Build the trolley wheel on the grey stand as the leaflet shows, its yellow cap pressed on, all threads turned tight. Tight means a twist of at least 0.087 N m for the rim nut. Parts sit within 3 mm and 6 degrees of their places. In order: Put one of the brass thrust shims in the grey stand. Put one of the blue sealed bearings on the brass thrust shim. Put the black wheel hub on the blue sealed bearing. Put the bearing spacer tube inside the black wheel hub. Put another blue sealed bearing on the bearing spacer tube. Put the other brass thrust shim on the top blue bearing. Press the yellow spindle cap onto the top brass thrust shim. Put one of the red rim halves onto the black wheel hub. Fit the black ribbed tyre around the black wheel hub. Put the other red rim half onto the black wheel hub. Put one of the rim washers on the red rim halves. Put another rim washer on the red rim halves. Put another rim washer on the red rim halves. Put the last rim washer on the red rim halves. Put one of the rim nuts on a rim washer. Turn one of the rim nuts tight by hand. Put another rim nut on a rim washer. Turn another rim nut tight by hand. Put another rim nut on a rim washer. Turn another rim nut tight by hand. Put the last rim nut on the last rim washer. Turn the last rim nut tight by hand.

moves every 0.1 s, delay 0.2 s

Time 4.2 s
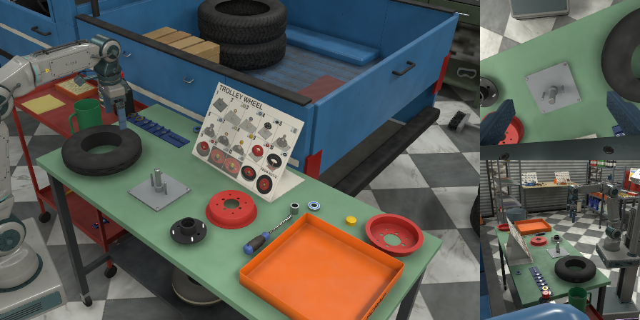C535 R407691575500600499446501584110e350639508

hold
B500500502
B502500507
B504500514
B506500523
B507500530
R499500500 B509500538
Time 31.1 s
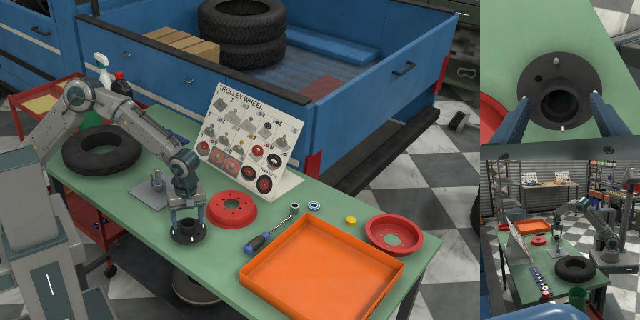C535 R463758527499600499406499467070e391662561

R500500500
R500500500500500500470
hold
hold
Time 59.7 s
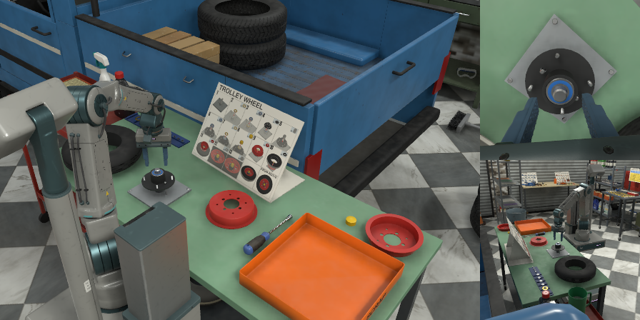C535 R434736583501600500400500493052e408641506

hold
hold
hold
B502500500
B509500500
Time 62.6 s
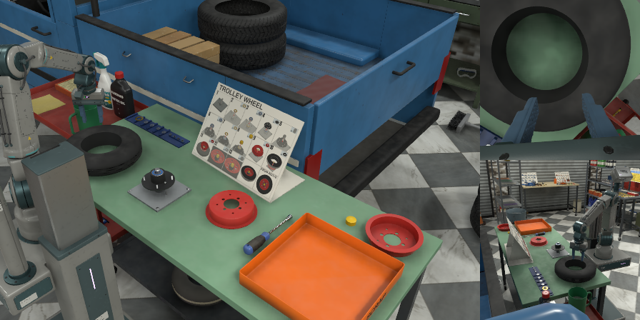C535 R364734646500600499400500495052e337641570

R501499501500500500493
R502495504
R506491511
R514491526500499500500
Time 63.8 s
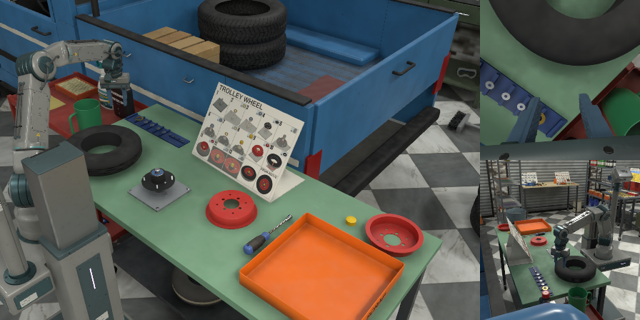C535 R384736686500600499400500492045e344665609

R523539542501499500500
R515540529
R509536517
R503526508
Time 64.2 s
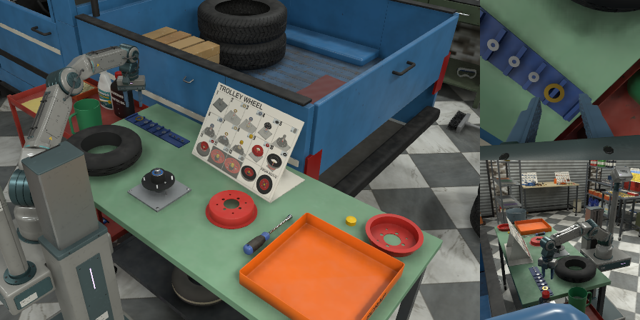C535 R393750703500600498400500491045e355687625

R502517503
R500508501
hold
hold
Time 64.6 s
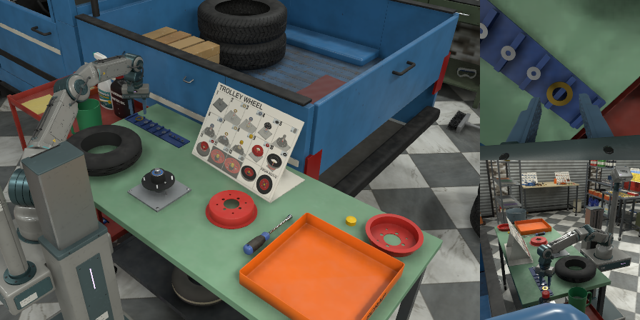C535 R394758705500600499400500491045e356691627

hold
hold
R500504499
R501508499
R501512499
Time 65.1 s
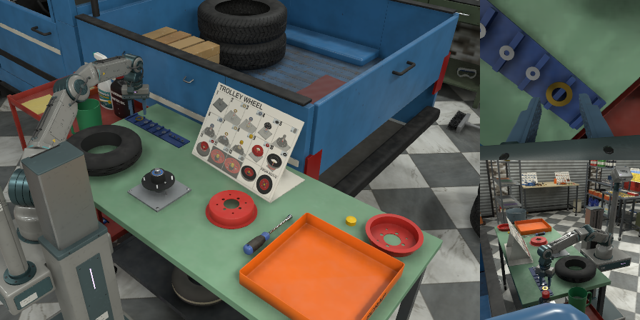C535 R394759705500600499400500491045e356691627

R500513500
R500511500
R500507500
R500504499
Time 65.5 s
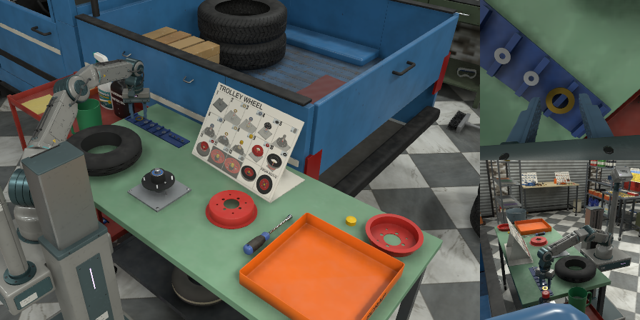C535 R394764705500600499400500491045e356692627

hold
hold
R500499500500500500486
hold
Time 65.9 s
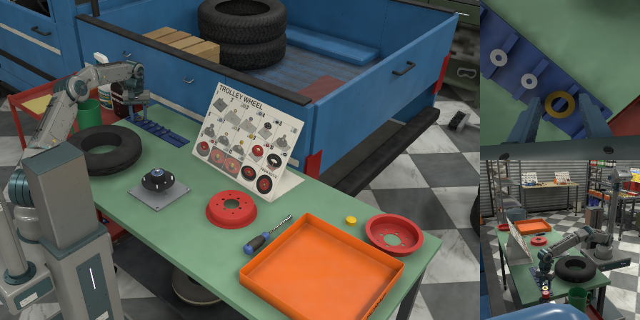C535 R394765705500600499400500491045e356692627

hold
R500500500
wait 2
R500492500
R501481498
R503465489
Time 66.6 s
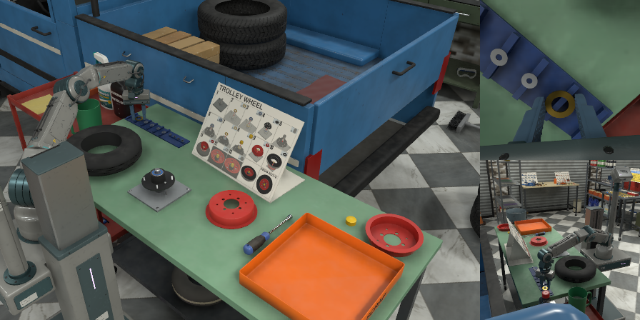C535 R394765705500600499400500491035e356692627

R507456478e493468484
R512455461
R516464447
R518475437
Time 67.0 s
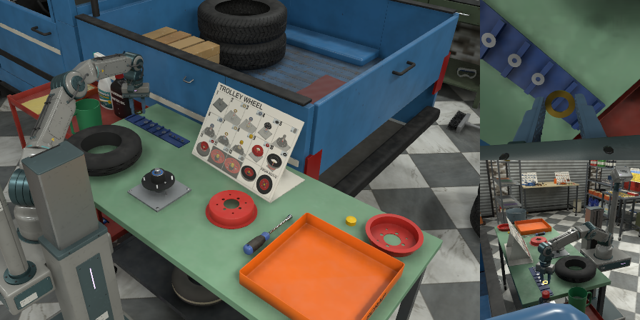C535 R396750699500600500400500491035e354680621

R520484433
R520492432
R521495431
R521495431499501500500
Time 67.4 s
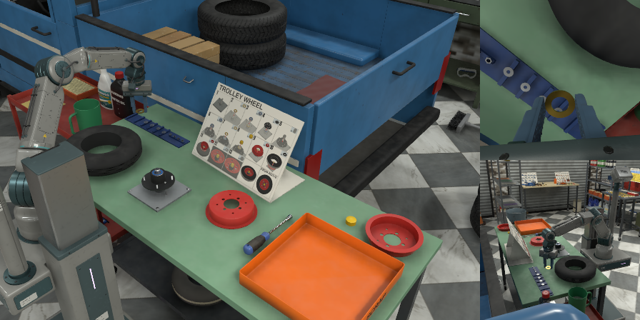C535 R404741674500600500400500491035e352660604

R521495431
R521495431
R521495431
R521495432
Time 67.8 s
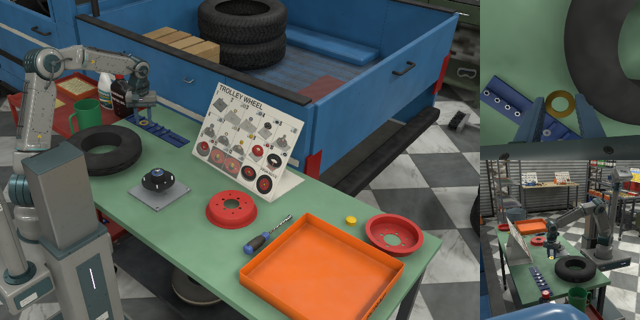C535 R413739646500600500400500492035e353649587

R521496431
R521496431
R521496432
R521498434
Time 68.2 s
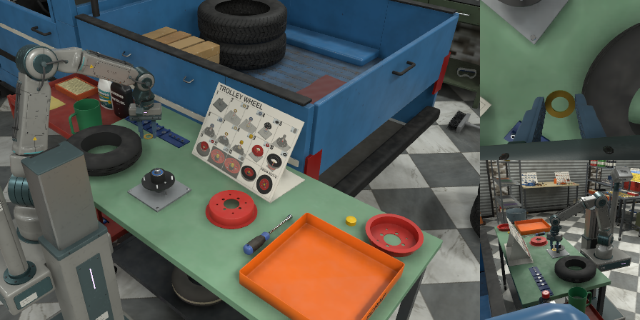C535 R422737618500600500400500492035e355642572

R519500437499501500500
R516504446
R513508458
R508511474
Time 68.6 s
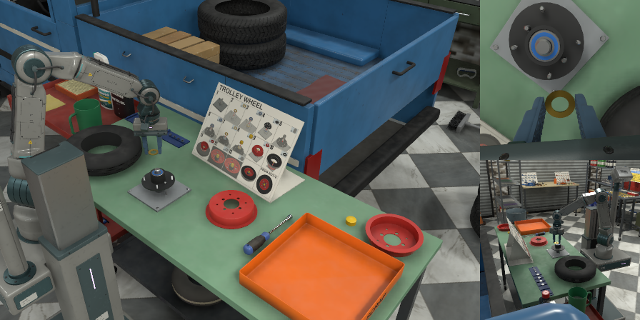C535 R430737592499600500400499492035e357639562

R505510486
R502506495
hold
hold
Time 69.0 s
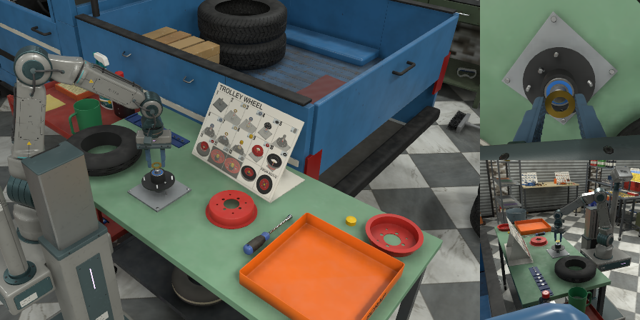C535 R433741582499600499400499492035e359640562

hold
R500500500
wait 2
R500503500
R500507499
R500509499
R500508500
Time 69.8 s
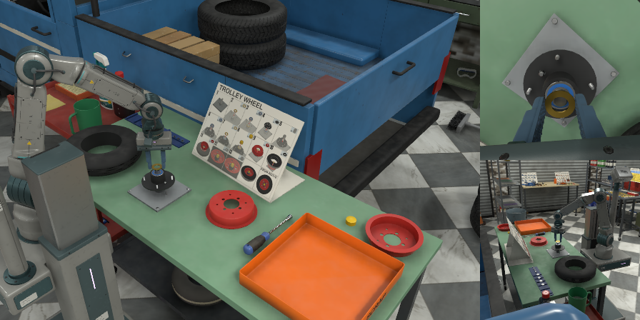C535 R433742582499600499400499492035e359640563

R499508500
R499508500
R500505500
R500502500
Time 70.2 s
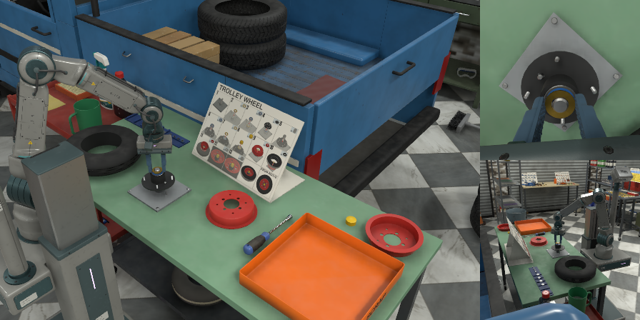C535 R433745582499600499400499492035e360641564

hold
hold
R500500500500500500511
hold
hold
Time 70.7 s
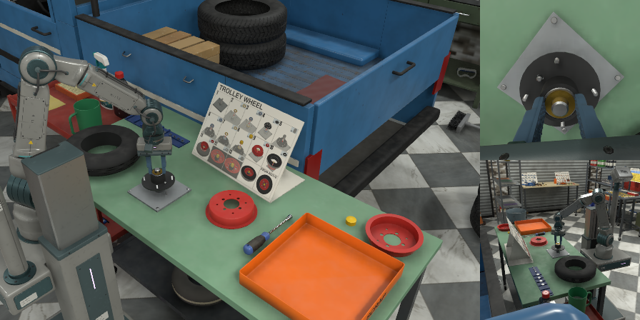C535 R433746582500600499400499492036e361641565

hold
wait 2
R500494500
R500486500
R500477500
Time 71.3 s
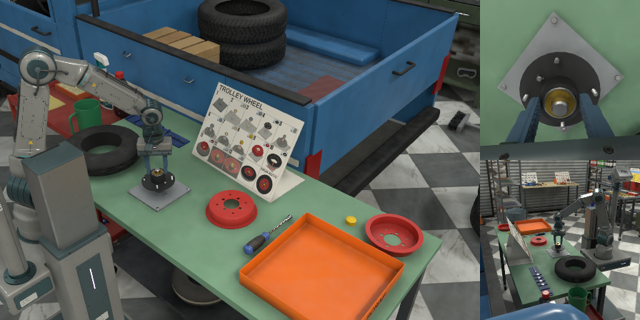C535 R433746582499600499400499492046e360640564

R500472500
R500476500
R500484500
hold
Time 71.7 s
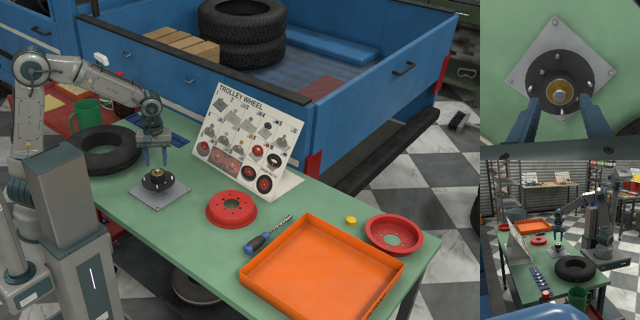C535 R433736582500600499400500493046e357639559

R500498500
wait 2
B498500500
B493500500
B484500501
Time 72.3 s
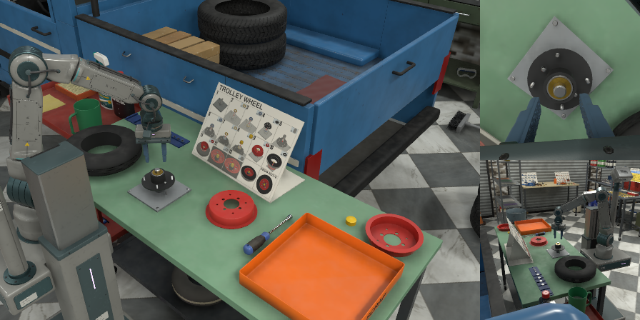C535 R433734582500600499400500493046e357639558

B475500502
B466500503
B459500504
B451500505
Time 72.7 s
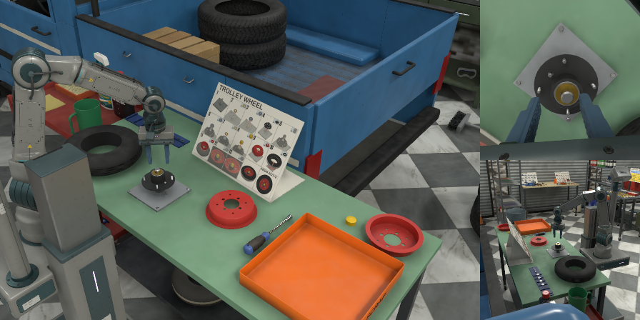C535 R440734576500600499400500492046e364639552

B445500506
B439500506
B434499506
B430499506
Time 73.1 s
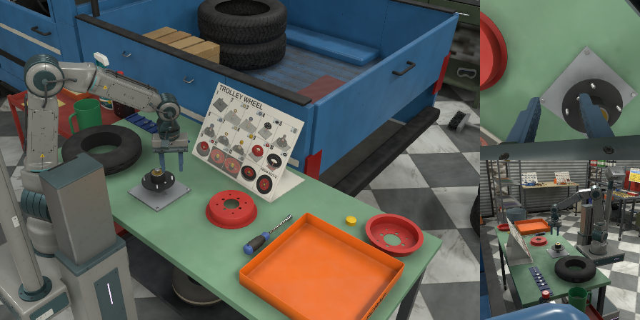C535 R453734565500600499400500491046e380639537

B427499506
B425500504
B424500505
B424500506
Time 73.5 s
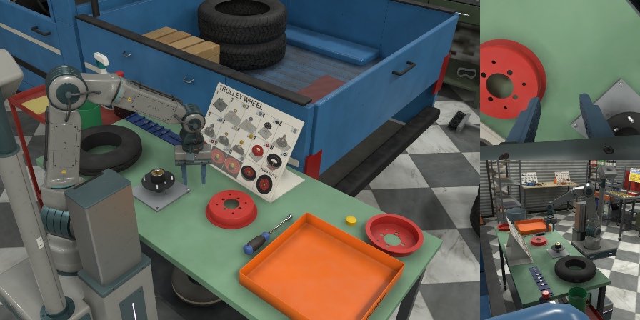C535 R474734547500600499401500489046e401639518

B425499507
B427499507
B431500505
B435500503
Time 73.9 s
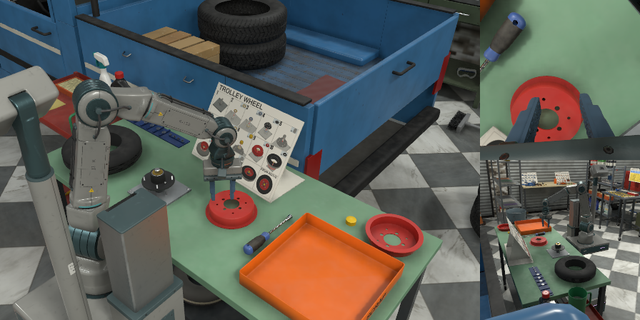C535 R499734527500600499401499487046e424639499

B441500504
B446500505
B453500504
B460500504
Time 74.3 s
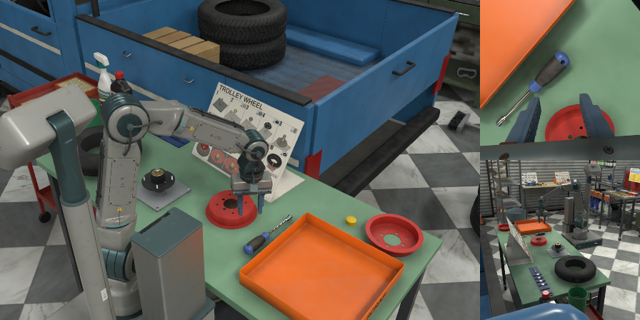C535 R518734512500600499401499486046e444639483

B469500503
B477500502
B486500501
hold
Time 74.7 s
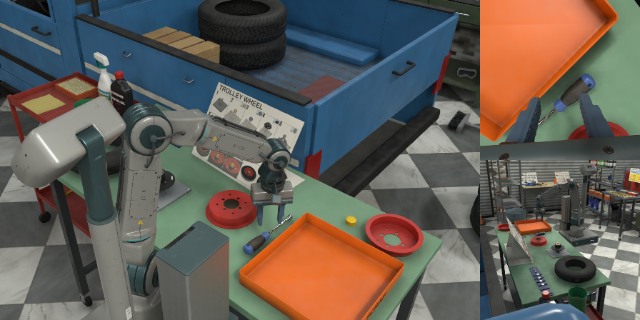C535 R528734504499600499401499485046e454639475

hold
hold
hold
R501499500500500500504
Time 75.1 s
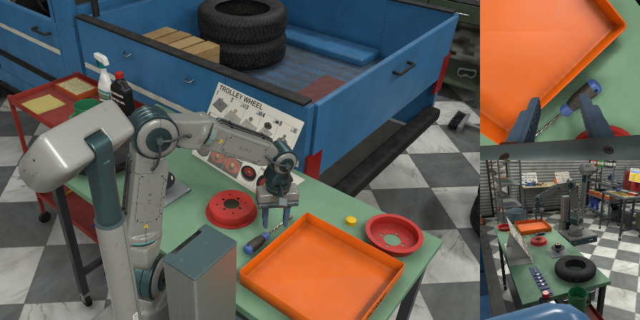C535 R529734504500600499401499485046e455639474

R504495502
R509492506500499500500
R523493514500498500500
R537497522500497500500
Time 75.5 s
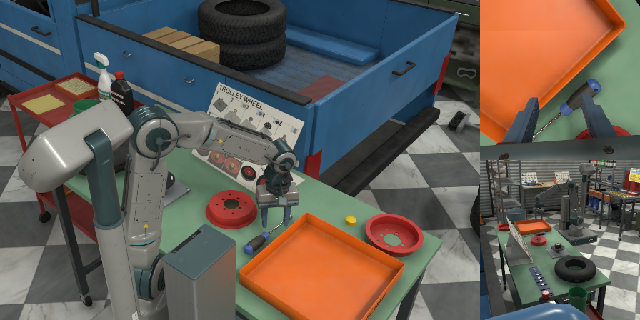C535 R530733504500600499401499485050e456639475

R549504529500496500500
R554509532500496500500
R555512533500496500500
R555514533500495499500
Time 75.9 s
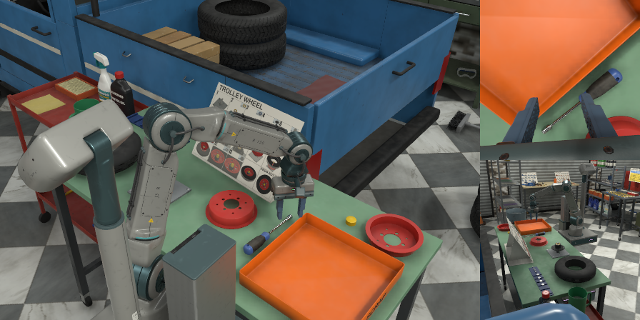C535 R546732514499600499402499481050e468647494

R555515533501495499500
R556515533501496499500
R556517533501496499500
R554519532500496499500
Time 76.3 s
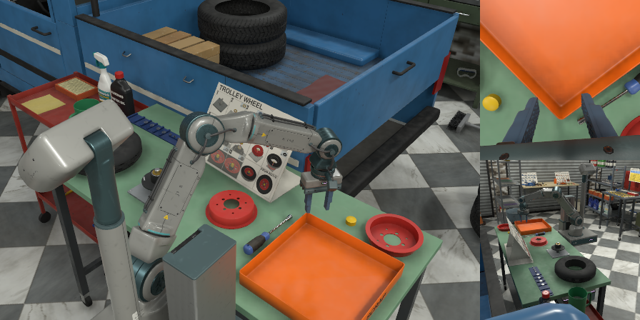C535 R568738527499600499403499474050e487663507

R550523529500496499500
R544527526501497500500
R533530519501498500500
R522528513501498499500
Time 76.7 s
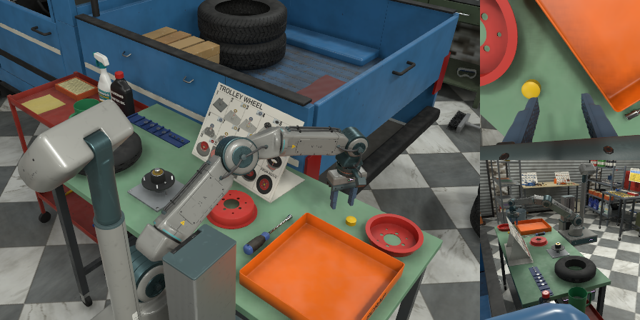C535 R589746540500600498405499469050e509688510

R511521507
R505514503
R501507501
hold
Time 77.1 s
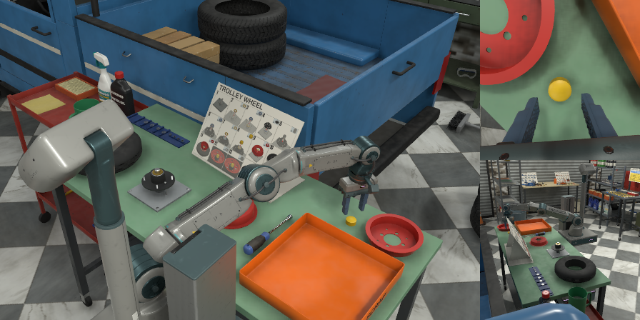C535 R597757545500600499406499467050e516701509

hold
hold
hold
R499505499
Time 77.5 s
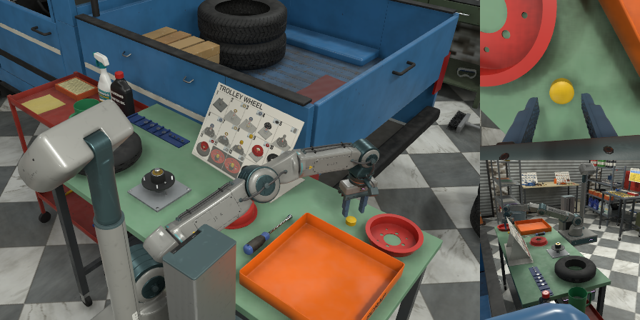C535 R597758545500600499406500467050e516700509

R498512498
R498518498
R499520499
R500516499
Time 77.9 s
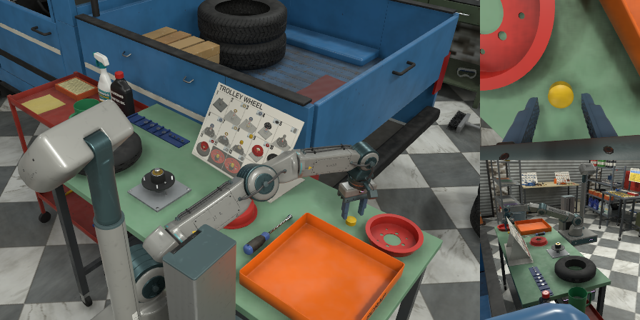C535 R596762544500600499406500467050e515699510

R500511500
hold
hold
hold
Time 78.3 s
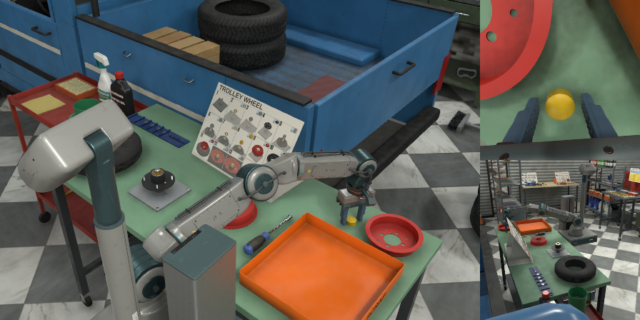C535 R596767544500600499406500467050e515701511

R500500499500500500470
hold
hold
hold
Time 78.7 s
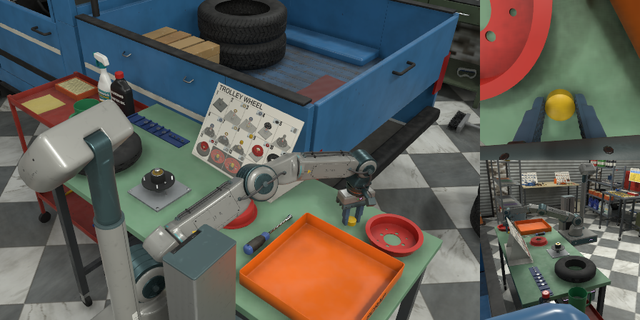C535 R596767544500600499406500467032e515700511

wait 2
R499491500
R495482501500501500500
R481470505500505500500
R463465510500508500500e463456515
R446467515500512500500e448448519
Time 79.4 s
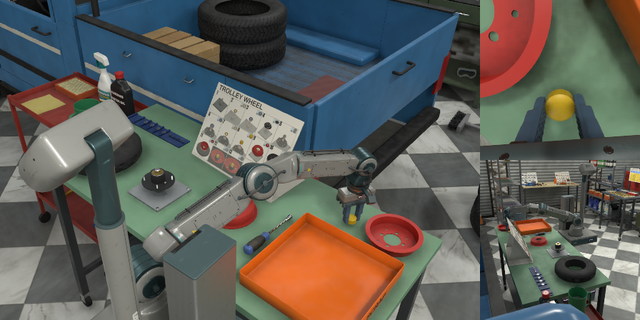C535 R594761545500600499405500470032e512695512

R436475516500515500500e441449517
R431484516499516501500
R429488517499516501500
R429491518499516501500
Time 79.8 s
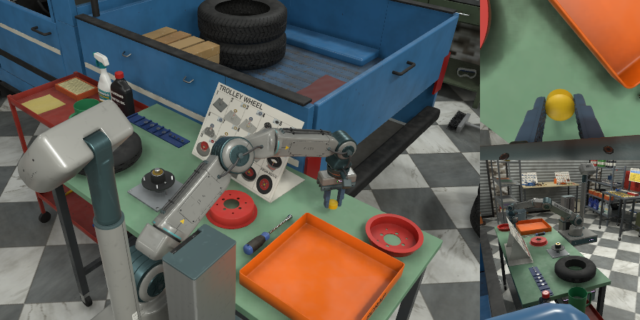C535 R573751550500600500401500485032e489674518

R429491518500516500500
R428491517500516500500
R429491517500517501500e447478495
R429491517500517501500
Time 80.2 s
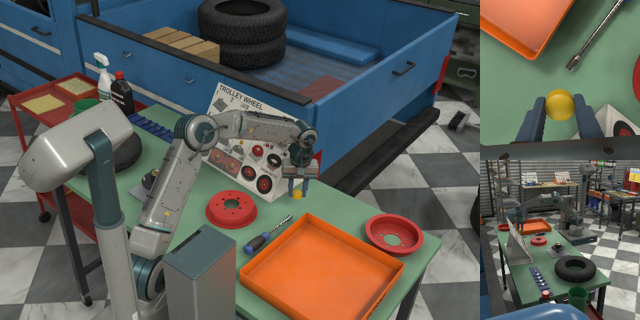C535 R544747557501600500400501508032e466661517

R429492518500516501500
R429491518500516500500
R430491518499516501500
R430492518499516501500
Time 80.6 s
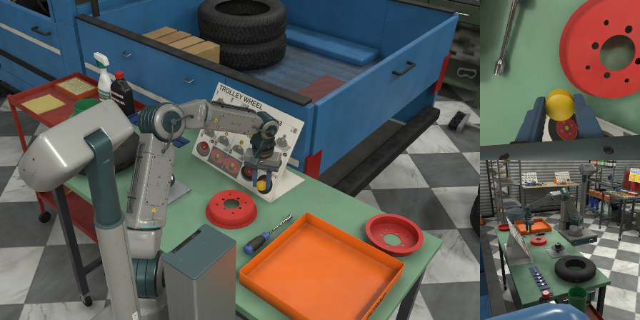C535 R515743563500600500405500531032e447654512

R430492517500516501500e461494487
R429492517500517500500
R429491517500517500500
R429492518500516500500
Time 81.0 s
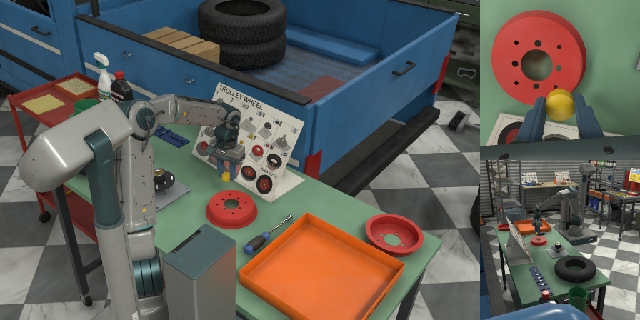C535 R483740571500600500416500555032e431651506

R430492517500516501500
R431494517500516501500
R434497517500516500500
R443502514500513500500
